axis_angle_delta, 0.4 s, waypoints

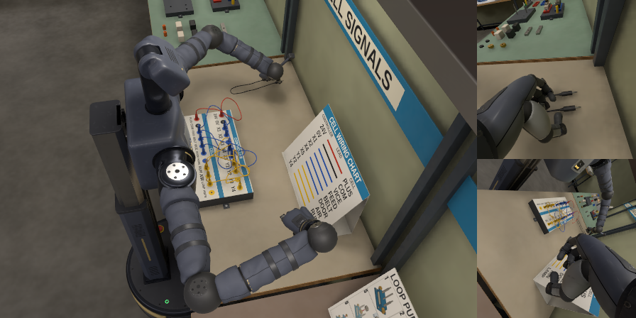R 387 -391 291, 24 12 -96, -40 92 1, 13, tips 18 27 107, 18 67 107, 7 43 74, -10 40 66, -22 39 60. L 590 540 43, 42 17 -89, 40 -92 1, 13, tips 17 -28 106, 17 -67 108, 6 -44 74, -10 -40 66, -21 -40 59. Base. Camera 96 -918 1385, 13 60 -79, 98 -20 1

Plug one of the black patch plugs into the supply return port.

right position: 0.0 0.0 0.0; thumb: 0.0 0.0 0.0; index: 0.0 0.1 0.0; middle: 0.0 0.0 0.0; ring: 0.0 0.0 0.0; little: 0.0 0.0 0.0
left position: 1.6 1.6 -4.7; rotation: 0.30 -0.02 0.95 1.6; thumb: 0.0 0.0 0.0; index: 0.0 0.0 0.0; middle: 0.0 0.0 -0.1; ring: 0.0 0.0 0.0; little: 0.0 0.0 0.0
base: 0.0 0.0 0.0
